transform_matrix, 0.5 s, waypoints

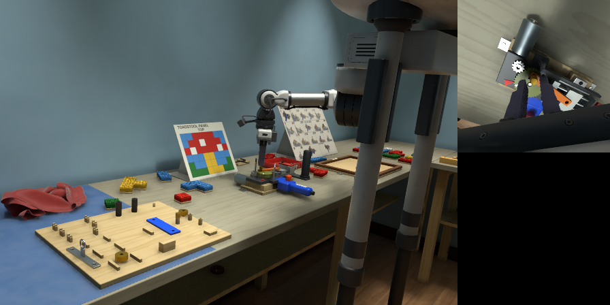R 619 -72 98, 0 0 -100, 70 -72 0, 20. Base. Camera -254 925 397, 71 -68 -20, -68 -73 7
matrix: 0.718 0.696 0.003 0.619 0.696 -0.718 0.004 -0.072 0.005 -0.001 -1.000 0.098; gripper: 0.020
base: 0.000 0.000 0.000

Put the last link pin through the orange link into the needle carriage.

matrix: 0.718 0.696 0.005 0.607 0.696 -0.718 0.003 -0.036 0.005 0.001 -1.000 0.169; gripper: 0.027
